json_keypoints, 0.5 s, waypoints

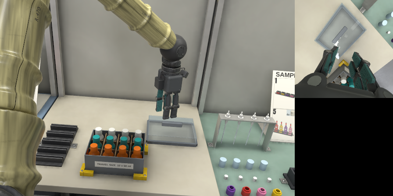R 569 -708 140, 0 0 -100, -100 -5 0, 44. Camera -192 -316 639, 81 -34 -47, -35 -93 7
{"arm": {"points": [569.6, -708.2, 260.1, 601.4, -706.7, 140.0, 537.0, -710.1, 140.2]}}

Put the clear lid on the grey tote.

{"arm": {"points": [601.8, -759.5, 252.2, 631.5, -772.1, 132.2, 571.9, -747.6, 132.2]}}
